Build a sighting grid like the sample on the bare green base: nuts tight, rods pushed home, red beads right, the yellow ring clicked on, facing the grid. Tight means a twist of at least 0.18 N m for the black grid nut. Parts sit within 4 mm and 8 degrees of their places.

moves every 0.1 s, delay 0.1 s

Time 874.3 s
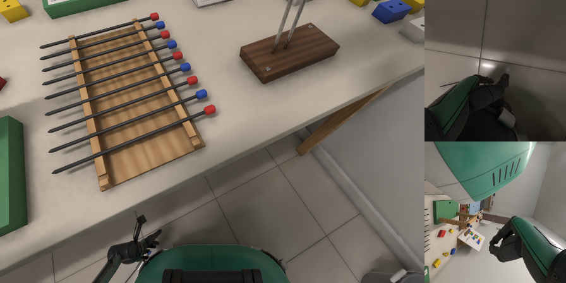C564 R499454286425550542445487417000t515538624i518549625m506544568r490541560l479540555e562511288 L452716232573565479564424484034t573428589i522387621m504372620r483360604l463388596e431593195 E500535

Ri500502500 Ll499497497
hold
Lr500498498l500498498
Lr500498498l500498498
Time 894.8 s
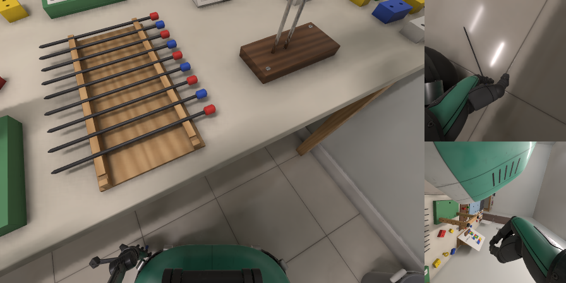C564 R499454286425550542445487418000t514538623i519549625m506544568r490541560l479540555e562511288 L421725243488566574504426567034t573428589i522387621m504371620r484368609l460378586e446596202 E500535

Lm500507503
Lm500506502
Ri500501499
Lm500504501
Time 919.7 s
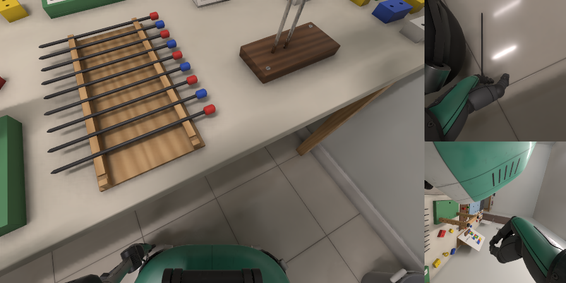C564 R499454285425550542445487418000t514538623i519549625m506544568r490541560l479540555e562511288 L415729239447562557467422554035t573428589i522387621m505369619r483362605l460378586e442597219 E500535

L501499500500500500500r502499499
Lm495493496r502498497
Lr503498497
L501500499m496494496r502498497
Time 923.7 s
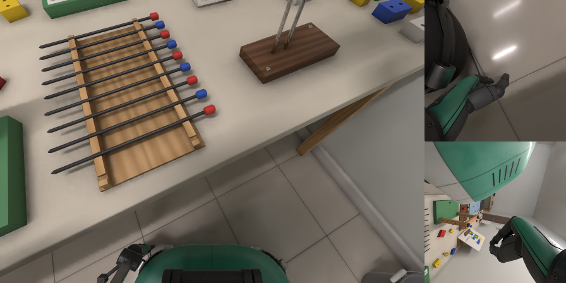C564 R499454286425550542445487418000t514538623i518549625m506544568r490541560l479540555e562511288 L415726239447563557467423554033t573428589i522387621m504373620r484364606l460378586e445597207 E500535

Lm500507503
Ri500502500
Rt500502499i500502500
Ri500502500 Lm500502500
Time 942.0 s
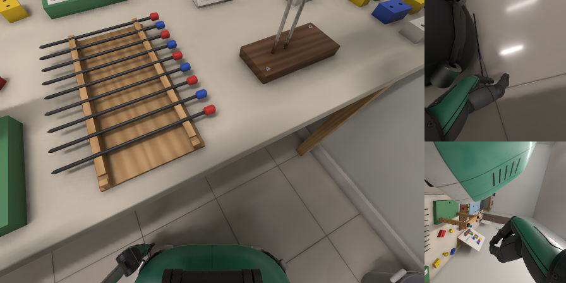C564 R499454286425550542445487418000t514538623i519549625m506544568r490541560l479540555e562511288 L414726236439562550455421542036t573428589i522387621m504368619r484364606l460378586e434596205 E500535

L501501501499499501500
L500502501499499501500
L501504500
L500504499
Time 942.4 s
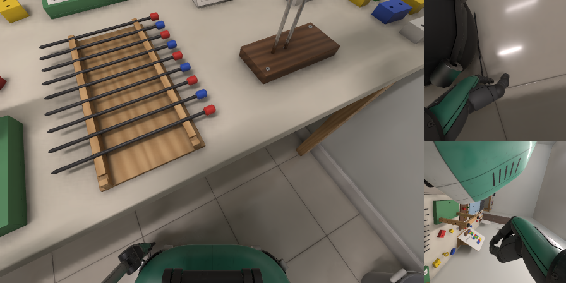C564 R499454286425550542445487418000t514538623i519549625m506544568r490541560l479540555e562511288 L414727237437561548456421542036t573428589i522387621m504368619r484364606l460378586e436596208 E500535

L500503500
L500503500
L500503500
L500502500
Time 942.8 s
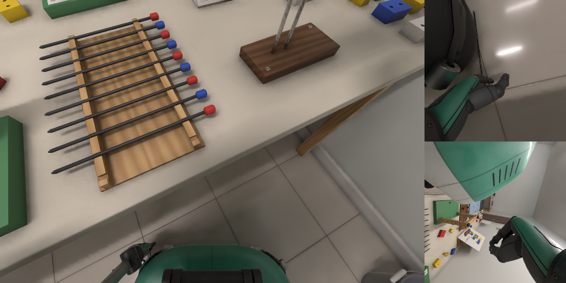C564 R499454286425550542445487418000t514538623i519549625m506544568r490541560l479540555e562511288 L414728237437561548456421542036t573428589i522387621m504368619r484364606l460378586e438597212 E500535

hold
L500501500
L500502500
hold
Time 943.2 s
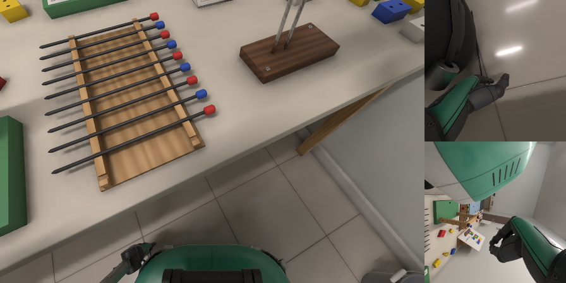C564 R499454286425550542445487418000t514538623i519549625m506544568r490541560l479540555e562511288 L414729237437561548455421542036t573428589i522387621m504368619r484364606l460378586e439597215 E500535

hold
Lm498500499
Lm498499498
Ri500502500 Lm498498497r502501500
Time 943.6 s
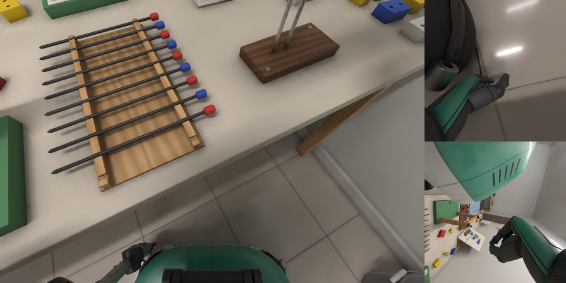C564 R499454286425550542445487418000t514538623i519549625m506544568r490541560l479540555e562511288 L414729236437562548455421542035t573428589i522387621m504369619r483364606l460378586e440597218 E500535

Lm498497498
Lm498496498r503501500
Lm498497500r504501501
Lm498499501r504501502
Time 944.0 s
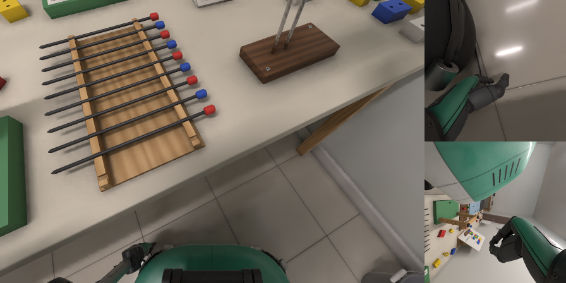C564 R499454286425550542445487418000t514538623i519549625m506544568r490541560l479540555e562511288 L414729237437561548455421542036t573428589i522387621m504368617r483364605l460378586e440597217 E500535

Lm498500502r504502503
Lr504503504
Lm498498499r504502502
Lm498496496r503500500
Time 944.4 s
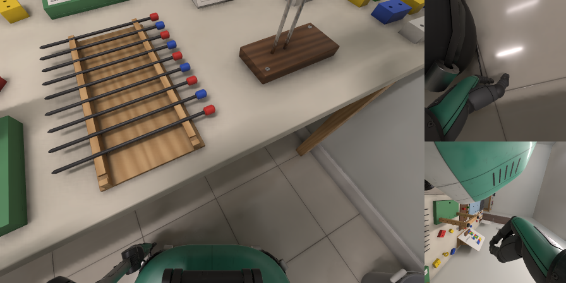C564 R499454286424550542445487417000t514538623i519549625m506544568r490541560l479540555e562511288 L414729236438562548454422543035t573428589i522387621m504371621r484365608l460378586e440597218 E500535

Lm497493494r503498497
L499496501m497494494r502495494
L499493500m496492493r502495494
L499490500501500502500m496492494r502496495
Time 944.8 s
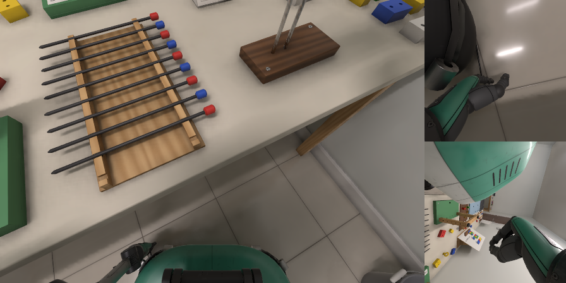C564 R499454286425550542445487418000t514538623i519549625m506544568r490541560l479540555e562511288 L414729236438562548455422543036t573428589i522387621m504367617r484362604l460378586e440597217 E500535

L500488501m497496498r502501500
L500491500m499501503r502506506
Lm501506506r501509509
Lm503507505
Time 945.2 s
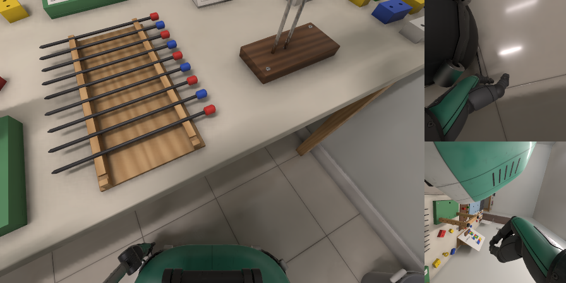C564 R499454286425550542445487417000t514538623i519549625m506544568r490541560l479540555e562511288 L414725236437561548456421542038t573428589i522387621m501363615r486363604l460378586e435596206 E500535

hold
Lm501503501r499500500
Lr499497498
Lr499497497
Lr499497498
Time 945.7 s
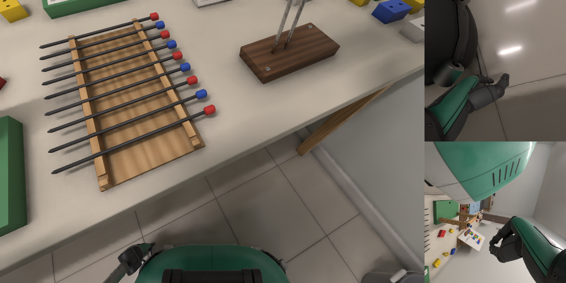C564 R499454286425550542445487417000t514538623i519549625m506544568r490541560l479540555e562511288 L414725236437561548456421542035t573428589i522387621m504370619r485366608l460378586e435596205 E500535

L500500500
hold
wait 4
L502501499498500500500r500499499
L504502499496501499500
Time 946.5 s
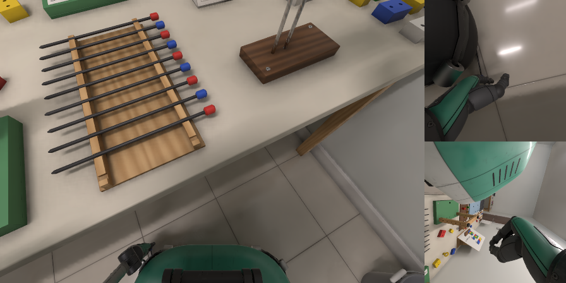C564 R499454286425550542445487418000t514538623i519549625m506544568r490541560l479540555e562511288 L414725236437561548456421542035t573428589i522387621m504370619r484364606l460378586e435596206 E500535

L505502499496501499500
L504503499496501500500
L503504499
L501504500
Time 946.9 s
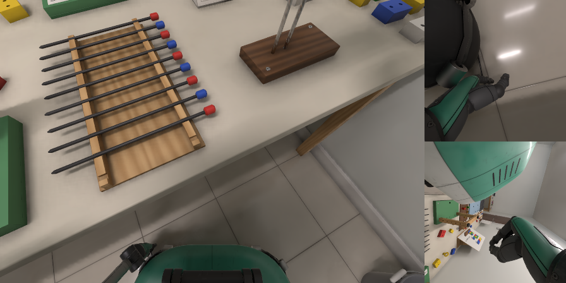C564 R499454286425550542445487418000t514538623i519549625m506544568r490541560l479540555e562511288 L416727236438564545456424547035t573428589i522387621m504370619r484363605l460378586e436596208 E500535

L500503500
L501503500
L500503500
Ri500502500 L500502500
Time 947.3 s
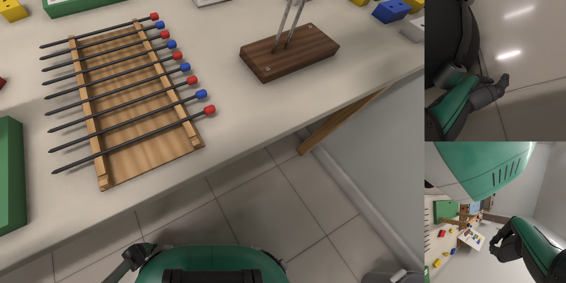C564 R499454286425550542445487418000t514538623i519549625m506544568r490541560l479540555e562511288 L416728236438564545456424547035t573428589i522387621m504370619r484363605l460378586e438597212 E500535

L500502499
Rt500502499 L500502500
L500502500
L500501500
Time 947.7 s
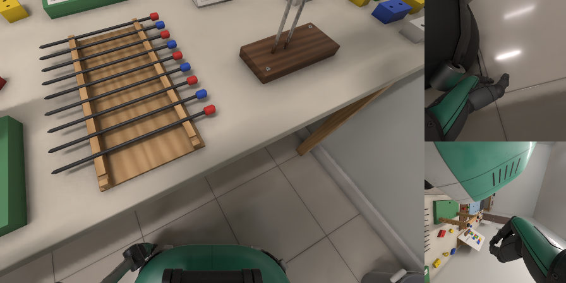C564 R499454286425550542445487418000t514538623i519549625m506544568r490541560l479540555e562511288 L416729236438564545456424547035t573428589i522387621m504370619r484363605l460378586e440597216 E500535

hold
L500501500
Rt501503499
hold
